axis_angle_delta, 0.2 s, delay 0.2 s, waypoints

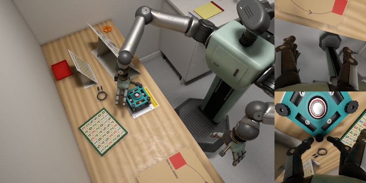R 581 -331 124, 4 3 -100, 79 61 5, 36, tips 0 -27 145, 23 103 129, 0 26 146, -23 103 129. L 439 281 277, 0 0 -100, 0 -100 0, 126, tips 0 76 145, 23 -74 147, 0 -74 147, -23 -74 147. Base. Camera 888 263 1222, -29 -43 -86, -80 61 -4

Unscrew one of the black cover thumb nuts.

right position: 0.0 -0.3 -0.4; rotation: 0.00 0.00 -1.00 52.9; gripper: 3.6; thumb: 0.0 -0.1 0.0; index: 0.0 0.0 0.0; middle: 0.0 0.1 0.1; ring: 0.0 0.0 0.0
left position: 0.1 0.0 -0.1; rotation: 0.94 0.23 0.24 0.3
